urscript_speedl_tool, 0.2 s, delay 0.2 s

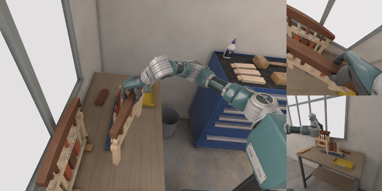R -1 583 565, 0 100 0, -95 0 32, 24, tips 15 27 124, 24 66 125, 6 66 125, -11 43 56, -22 42 51. Base. Camera 951, 6 70 71, 100 -9 0

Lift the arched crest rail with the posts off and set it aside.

speedl(in_tool([0.154, -0.068, 0.037, 0.00, 0.00, 0.29]), a=5)
rq_move(231)
set_thumb([0.000, 0.000, 0.000])
set_index([0.000, 0.000, 0.000])
set_middle([0.000, 0.000, 0.000])
set_ring([0.000, 0.000, 0.000])
set_little([0.000, 0.000, 0.000])
set_base([0.000, 0.000, 0.00])
